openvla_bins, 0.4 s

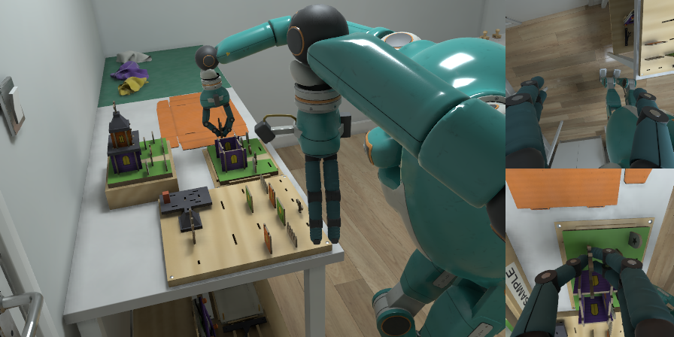R -100 -117 1423, 13 87 48, 96 -24 16, 0, tips 0 -9 145, 12 8 146, -12 7 147. L 94 47 650, 7 87 48, 1 -48 88, 126, tips 0 75 145, 12 -74 147, -12 -74 147. Base. Camera 631, -7 -88 -48

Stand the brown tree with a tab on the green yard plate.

128 129 129 128 128 128 0 128 128 128 128 128 128 128 128 128 128 128 128 128 128 128 255 128 128 128 128 128 128 128 128 128 128 128 128
